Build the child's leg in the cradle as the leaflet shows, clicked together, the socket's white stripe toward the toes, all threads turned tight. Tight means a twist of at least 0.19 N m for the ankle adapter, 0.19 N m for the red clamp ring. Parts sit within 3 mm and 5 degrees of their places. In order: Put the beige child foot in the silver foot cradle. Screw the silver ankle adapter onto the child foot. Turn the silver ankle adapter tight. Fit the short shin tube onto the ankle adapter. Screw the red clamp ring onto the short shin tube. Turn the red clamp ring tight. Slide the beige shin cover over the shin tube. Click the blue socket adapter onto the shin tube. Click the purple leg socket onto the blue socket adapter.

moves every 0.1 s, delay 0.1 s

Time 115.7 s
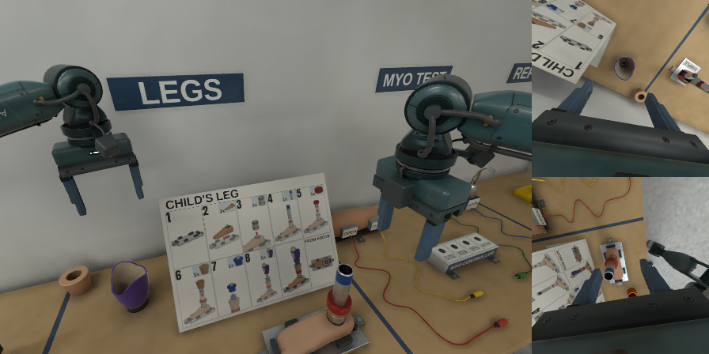C528 R554569327503600501538500408064e608526277 L421569352500600500418500443088e382532290

L442522511
L445528511
L452537510e496508496
L460546508e498507499
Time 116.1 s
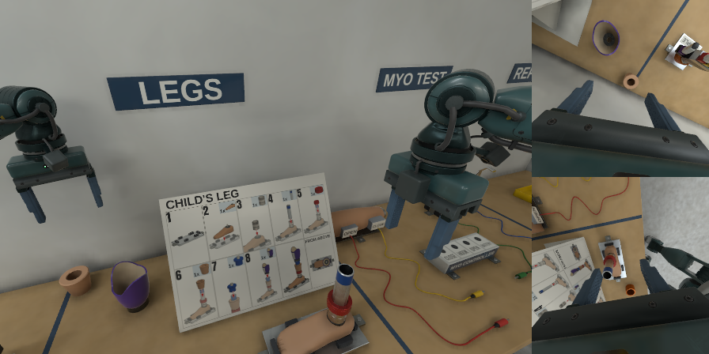C528 R556568327500600500538500408064e609526276 L395579357500600500418500443088e378537285

L469553506
L478558504
L487560503
L495558502
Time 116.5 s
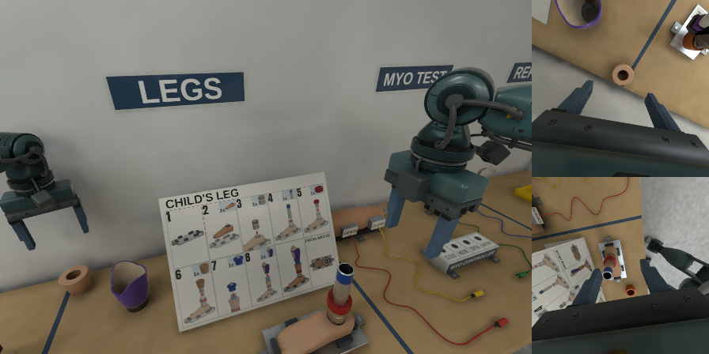C528 R556568327500600500538500407064e609526276 L380602360500600500418500443088e378541285

L498547500
L500533500500501500500
L501518500
hold
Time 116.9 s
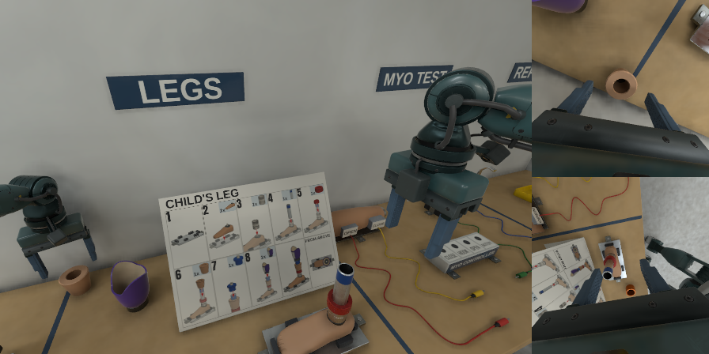C528 R556568327500600500538500407064e609526276 L379623360500600500418500443088e380547288

L500500500
hold
L500501500
L498512501
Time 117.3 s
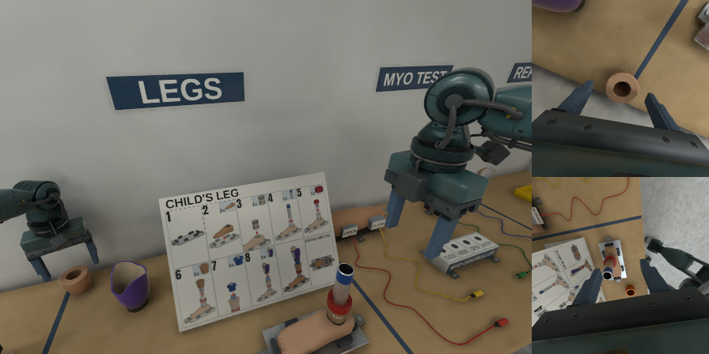C528 R556568327500600500538500407064e609526276 L379624360500600500418500443088e380548288

L495525501
L496530501500500501500
L498528500
L500517500
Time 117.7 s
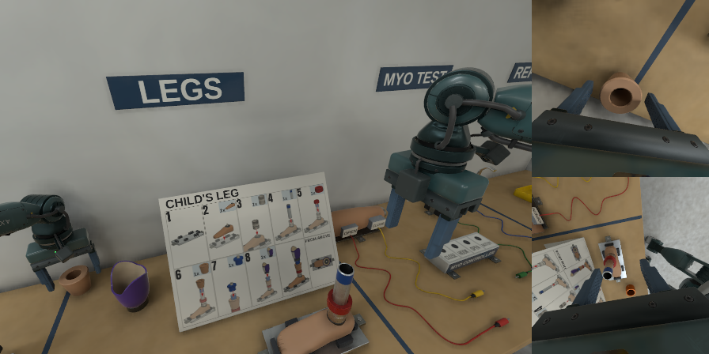C528 R556568327500600500538500407064e609526276 L378635361499600500418500443088e382551291

L500506500
hold
hold
L500499500500500500471
hold
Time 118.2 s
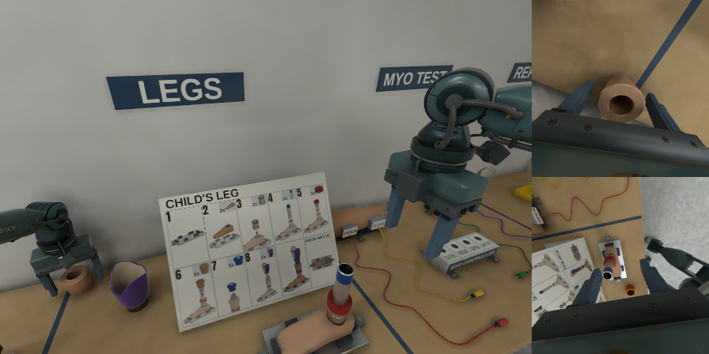C528 R556568327500600500538500407064e609526276 L378638361499600500418499443088e383553292

hold
hold
hold
hold
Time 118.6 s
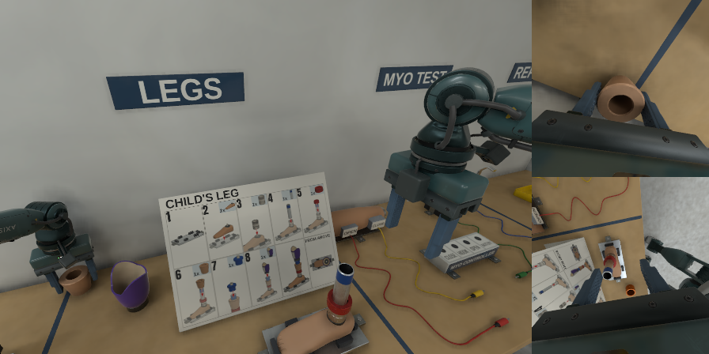C528 R556568327500600500538500407064e609526276 L378638361499600500418499443062e383553292

R501500500 L500499500
R512500502 L500487500500500500496
R528500506 L500469500
R542500508 L501451500500500499500
R550500510 L502440500e491479489
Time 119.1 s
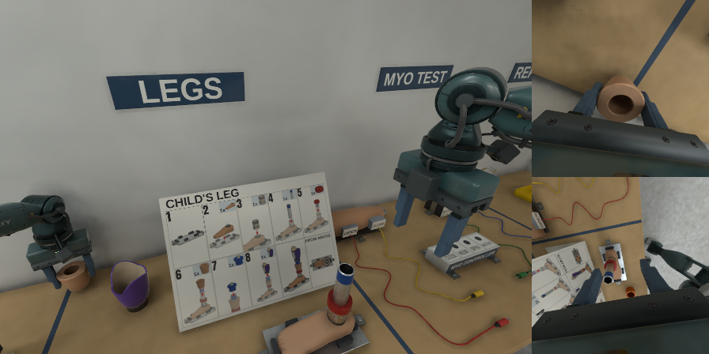C528 R562568328500600500538500407064e612527273 L378631361499600500418499443062e382550290

R545500509 L505436499e494479490
R533501506 L510436499e496481493
R518501503 L519439498
L528442497
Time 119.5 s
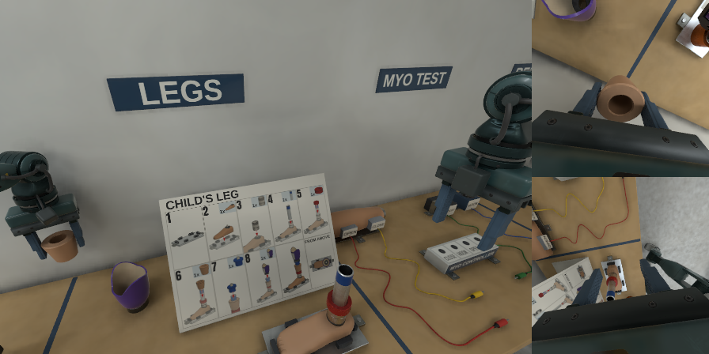C528 R580568332500600500538500407064e617529268 L380604361500600501417500444062e378542285

R500499501500500500500 L538449495500499500500
L548458493
R500501500 L555468492
L560475492
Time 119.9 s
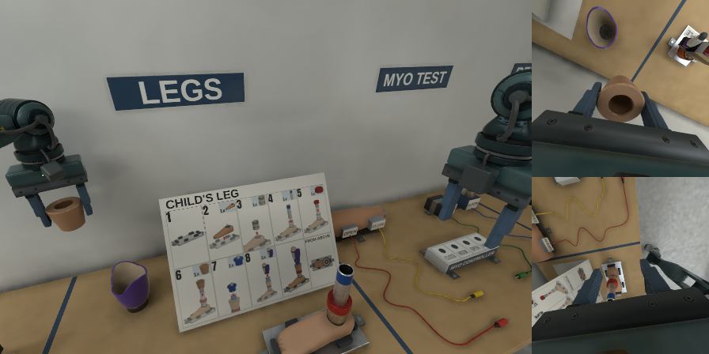C528 R582568332500600500538500408064e617529268 L396581358500600501418500443062e379537285

R500500500 L563481492e513488515
L564486491e516486517
L565488491e520486520
L565488492e524487522
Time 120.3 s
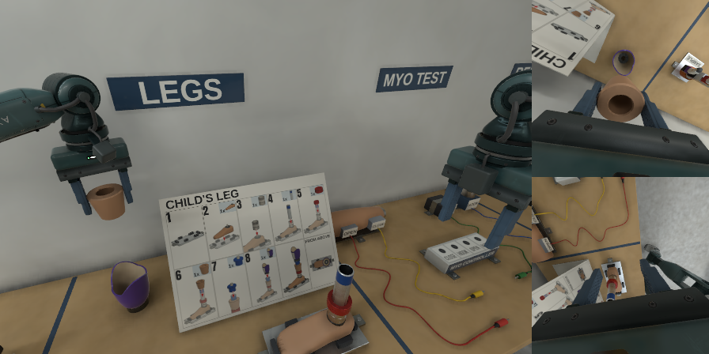C528 R582568332500600500538500408064e617529268 L424572354500600501418500443062e384531292

L564487492e528486523
L564487491e531487523
L564487491e535485522
L564488491
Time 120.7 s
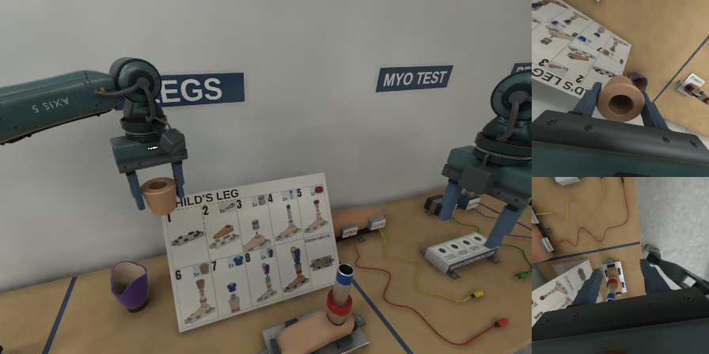C528 R582568332500600500538500408064e617529268 L453566350500600500418500443062e397525302

L564487492501500500500
L564487492
L564488491
L564489491e553486510
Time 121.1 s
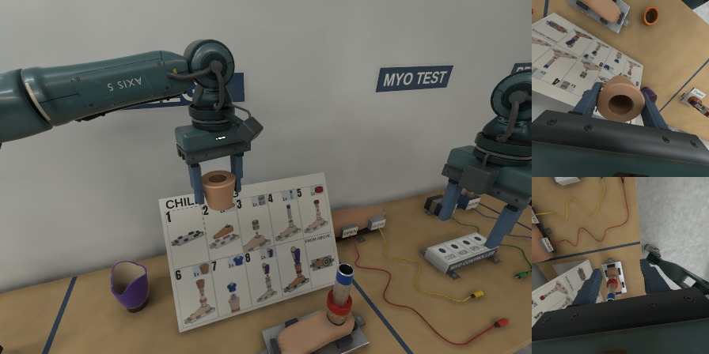C528 R582568332500600500538500408064e617529268 L481560346499600500418500443062e416519311

L565492491e555488506
L565497491e557494503
L562509492501500499500
L557523492
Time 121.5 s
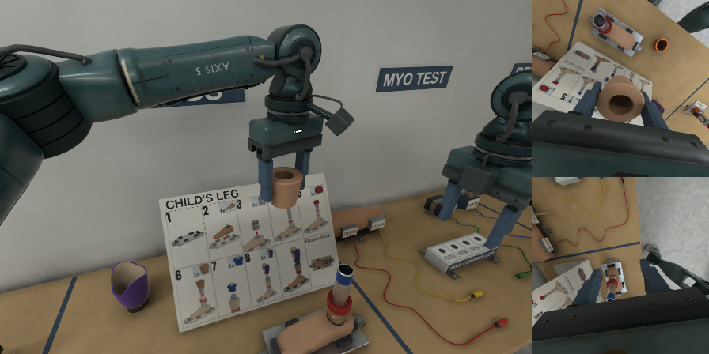C528 R582568332500600500538500408064e617529268 L510557342500600499418499443062e442514315

L544539494
L530551497
L516548499
L505536500
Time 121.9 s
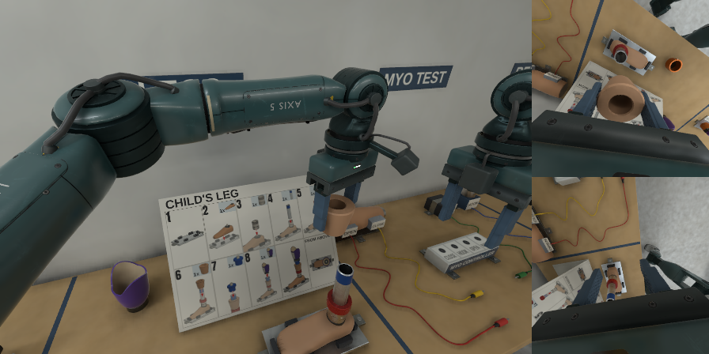C528 R582568332500600500538500408064e617529268 L531573339500600500418500443062e459522316

L500520500
hold
L500501500
L500500500
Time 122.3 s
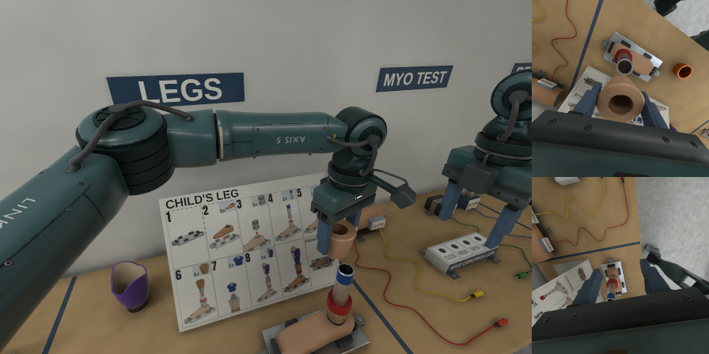C528 R582568332500600500538500408064e617529268 L532583338501600500418500443062e460527317

hold
L502501496
L506503491
L508504488500500501500
L508504488
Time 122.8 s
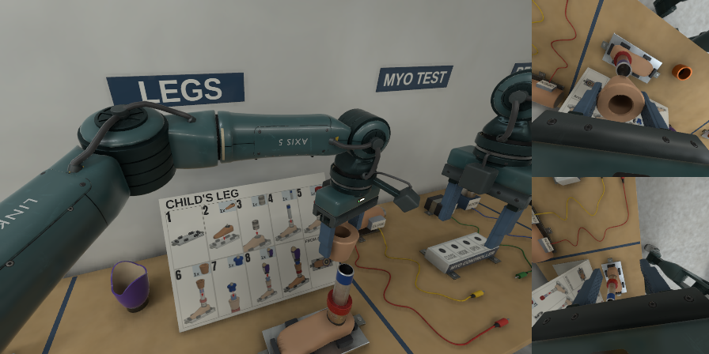C528 R582568332500600500538500408064e617529268 L534583336501600500418500443062e461527317

L507505490
L505505493
L502505496
L501506499
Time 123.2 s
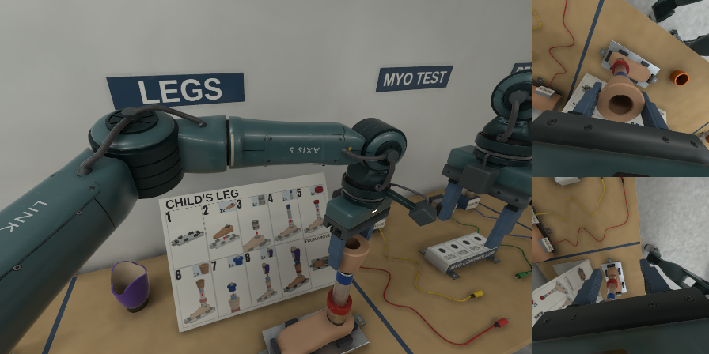C528 R582568332500600500538500408064e617529268 L537586332500600500418500443062e463527316

L500507500
L500507500
L499507500
L500506500
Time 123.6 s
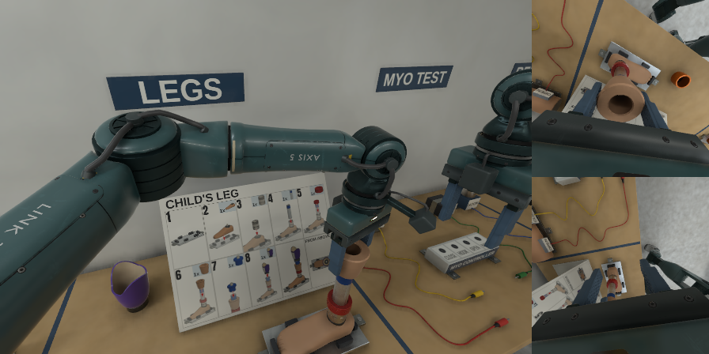C528 R582568332500600500538500408064e617529268 L537588332500600500418500443062e463529317

L500503500
L500501500
hold
hold
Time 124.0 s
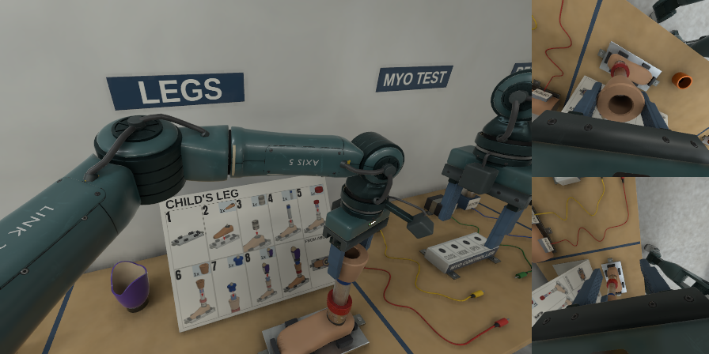C528 R582568332500600500538500408064e617529268 L537590332500600500418500443062e463530317

L500511500
L500522500e501507501
L500526500500501500500
L500525500
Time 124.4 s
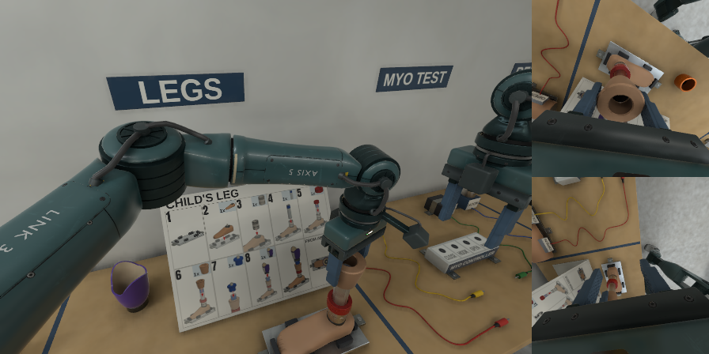C528 R582568332500600500538500408064e617529268 L537597332500600500418500443062e464531317

L500525500
L500524500
L500516500
L500508499
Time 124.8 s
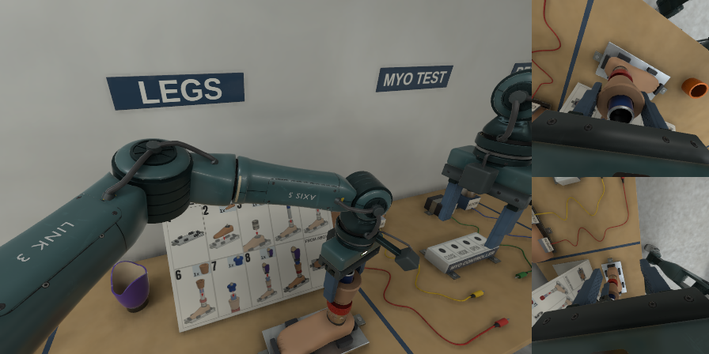C528 R582568332500600500538500408064e617529268 L537607332500600500418499443062e464537318

L500504500
L500503500
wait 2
L500500500
hold
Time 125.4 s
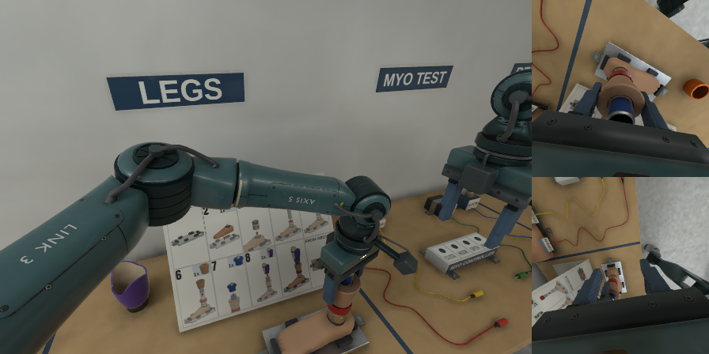C528 R582568332500600500538500408064e617529268 L537608332500600500418500443062e465538318

hold
hold
L500500500500500500518
hold
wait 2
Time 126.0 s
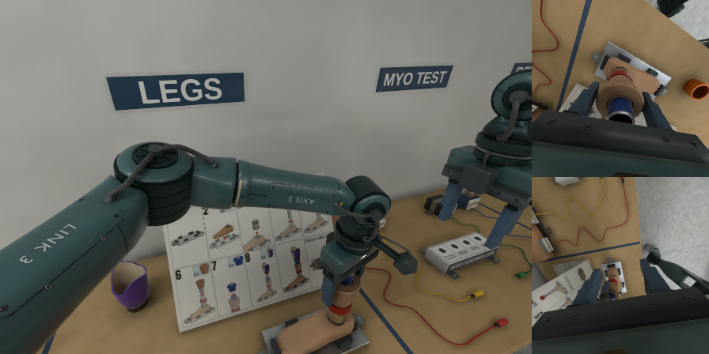C528 R582568332500600500538500408064e617529268 L537608332500600500418500443074e464538318

L500495500
L500482500
L499467500500499500500
L497453500500498500500
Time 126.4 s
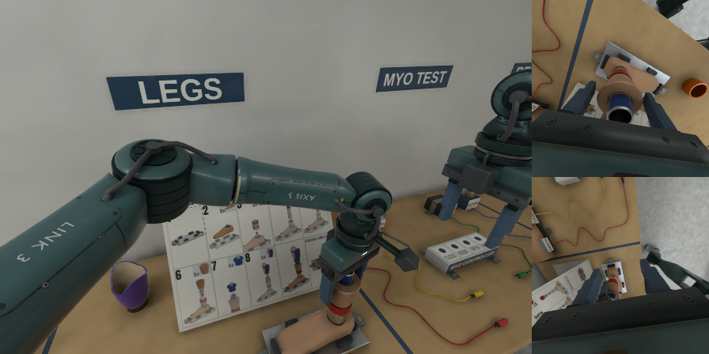C528 R582568332500600500538500408064e617529268 L537605332500600500418500443080e464536318

L487449500500495500500
L467458499500490500500
L451469498500486500497
L444476499500485500500
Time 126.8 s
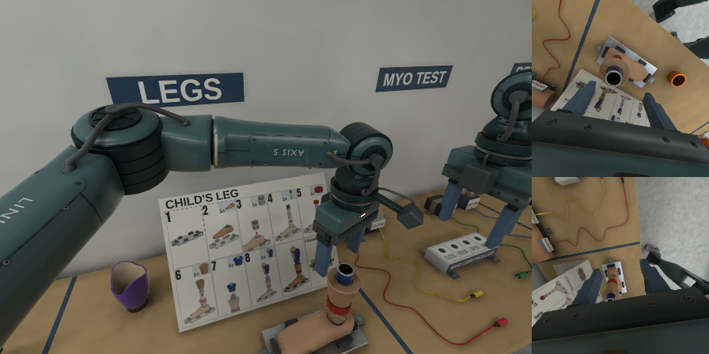C528 R582568332500600500538500408064e617529268 L529585332500600500423500437080e455525318

L442480498499485500500
L442483498499485500500e443487490
L441484498499485500500
L443486498499486501500
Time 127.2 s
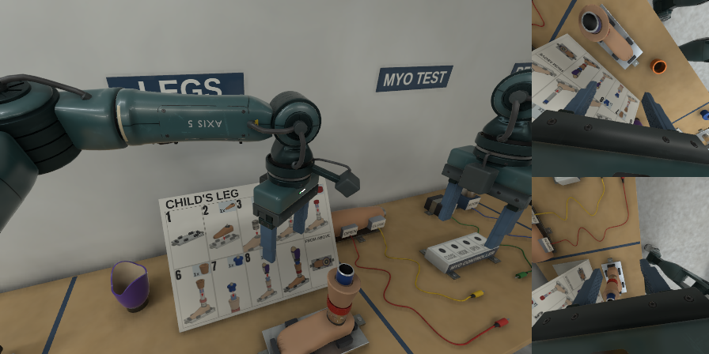C528 R582568332500600500538500408064e617529268 L504575331501600501439501421077e430519315

L449488499499488501500
L462491499500490501500
L476494499500493500500
L489498500
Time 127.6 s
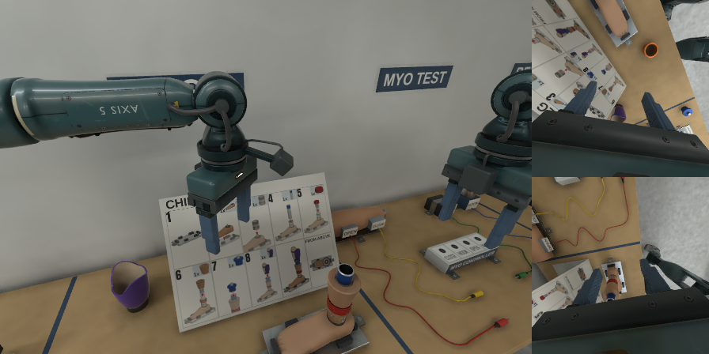C528 R582568332500600500538500408064e617529268 L483569330500600501455501411077e411518308

hold
hold
hold
B498499502
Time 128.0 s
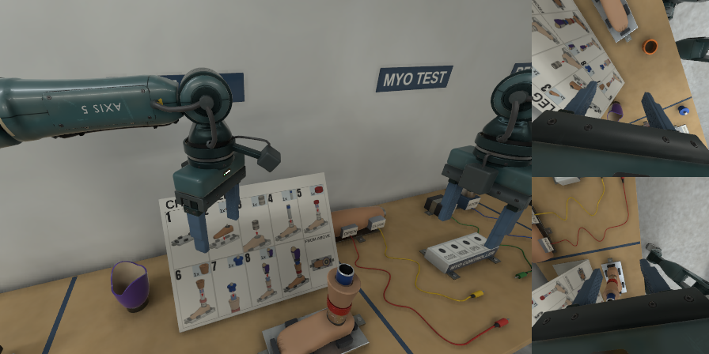C528 R582568332500600500538500408064e617529268 L480569330500600500457500410077e408518307

B490496509
B477490521
B464484533
B455479541
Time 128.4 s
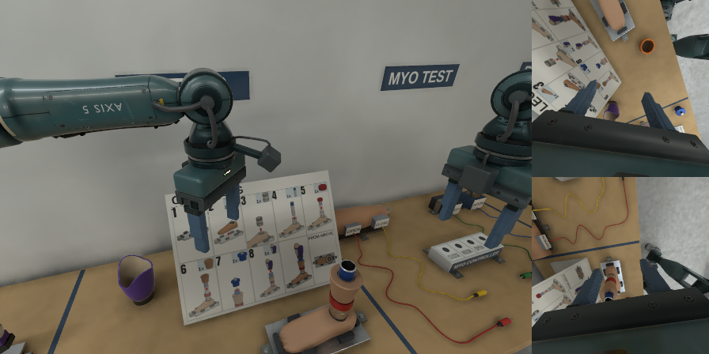C528 R582568332500600499538499408064e617529267 L480569330500600500457500410077e408518306

B449476546
B448476548
B450477546
B457480540
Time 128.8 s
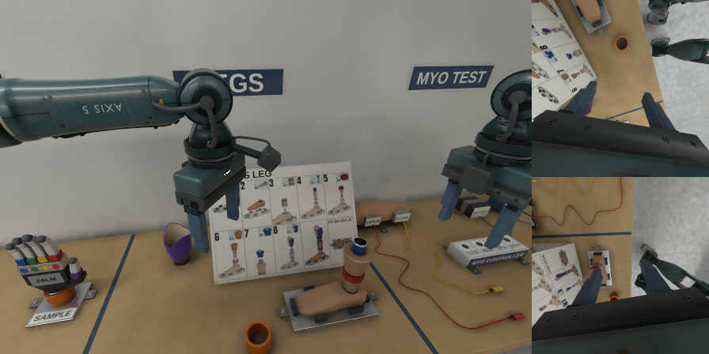C528 R582568332500600500538500408064e617529268 L480569331500600500457500410077e408519307

B466484532
B478490521
B491496509
hold
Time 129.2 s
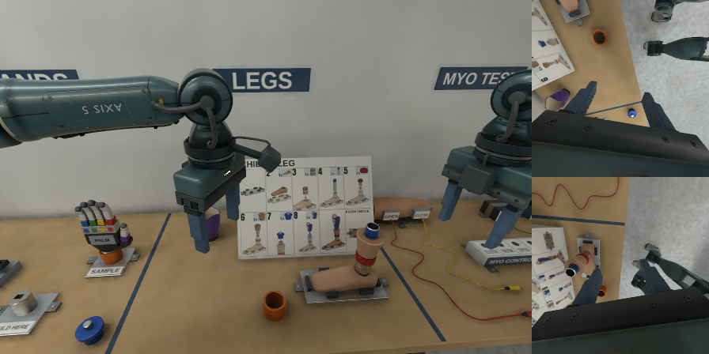C528 R582568332500600500538500408064e617529268 L480569331500600501457501410077e408519308

hold
hold
hold
hold
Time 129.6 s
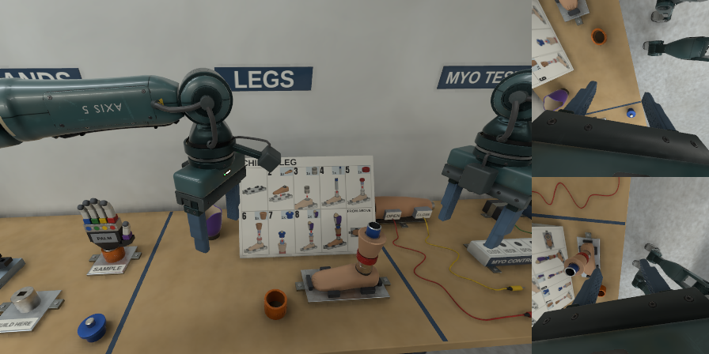C528 R582568332500600500538500408064e617529268 L480569330500600500457500410077e408518307

hold
L487508500
L472518500
L459526500499500500500
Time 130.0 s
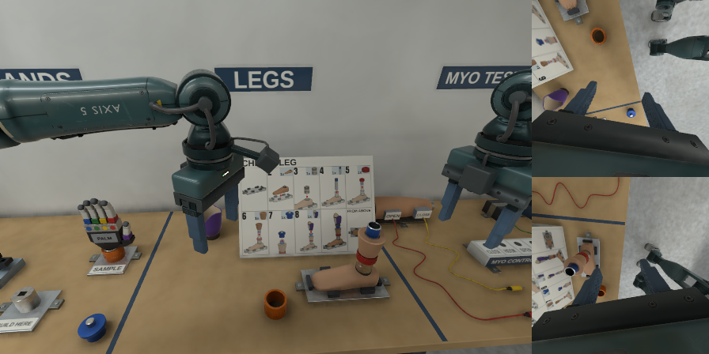C528 R582568332500600500538500408064e617529268 L478570331500600500457500410077e406519307

L452530500
L449533500
L448533501
L447533501e467520468
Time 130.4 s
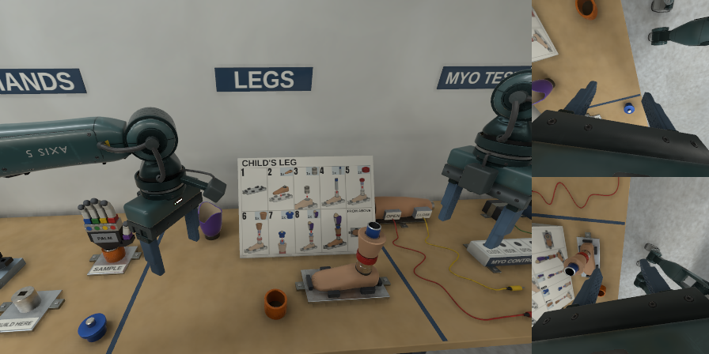C528 R582568332500600500538500408064e617529268 L458583331500600500457500410077e390529297

L448533500500501500500e471517466
L449534500
L449535501
L449536501
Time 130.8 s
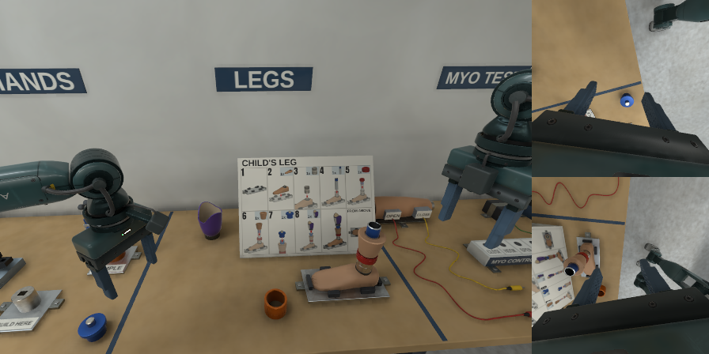C528 R582568332500600500538500408064e617529268 L434598331501600500456500410077e377538283

L452538500
L457540500
L464540500
L476535500
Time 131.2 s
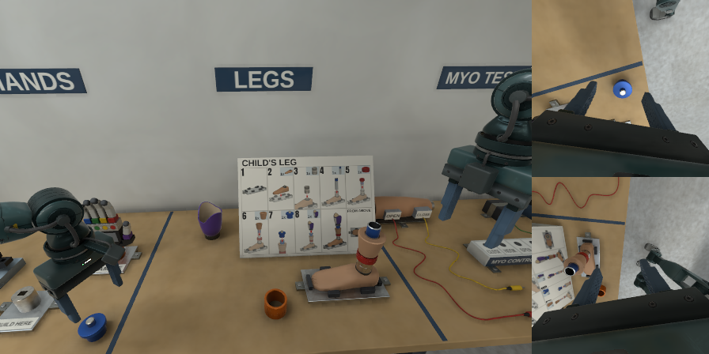C528 R582568332500600500538500408064e617529268 L413615332500600500457500410077e371545271

L487526500500500500500
L496514500
hold
hold
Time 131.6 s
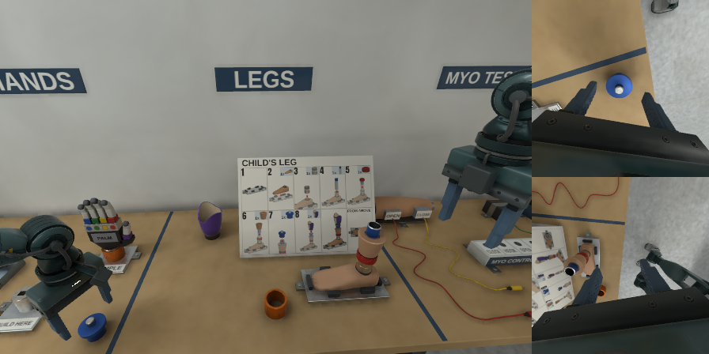C528 R582568332500600500538500408064e617529268 L406627332500600500457500410077e371546270

L500499500
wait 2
L500500501
hold
L501500501
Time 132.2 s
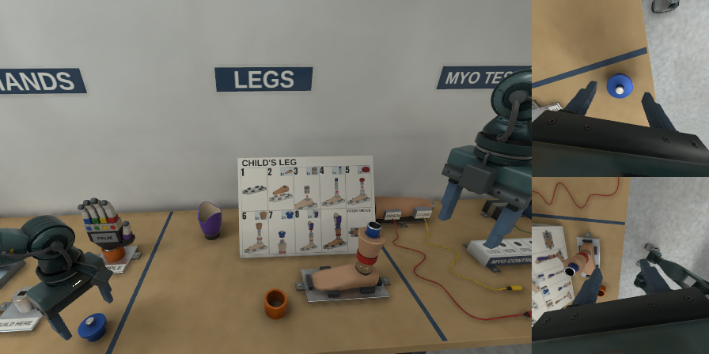C528 R582568332500600500538500408064e617529268 L406627332500600500457500410077e371546270

hold
hold
hold
L497514500
L494527501499500501500
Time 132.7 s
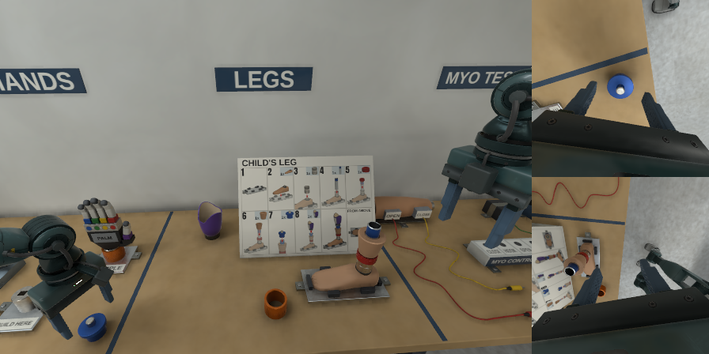C528 R582568332500600500538500408064e617529268 L406627332500600500457500410077e371546271

L495530501
L498526500e504501511
L500515500
hold
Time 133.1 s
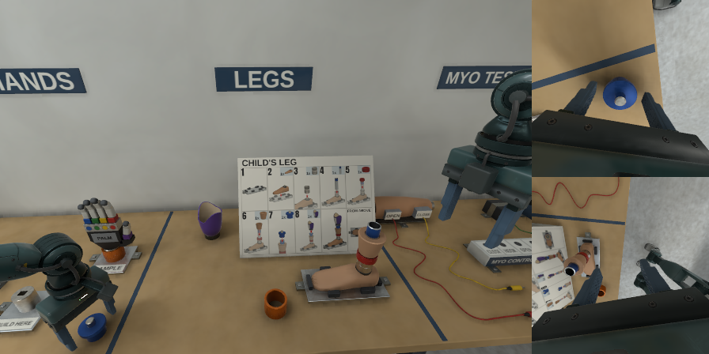C528 R582568332500600500538500408064e617529268 L404639332499600499457499410077e373548275

hold
hold
L500500500501500500460
L500500500501500500460
L500500500500500500460
